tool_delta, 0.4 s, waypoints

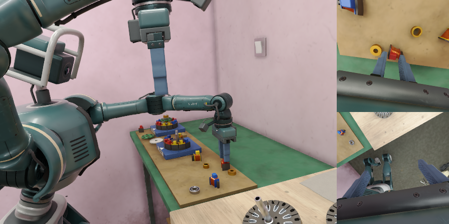R -19 55 469, 0 100 0, 3 0 -100, 110. L 172 402 895, 0 100 0, -21 0 98, 27. Base. Camera 465, -2 23 97, 100 10 0

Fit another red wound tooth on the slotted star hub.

R500500500 L500500508500500499500 B500500500
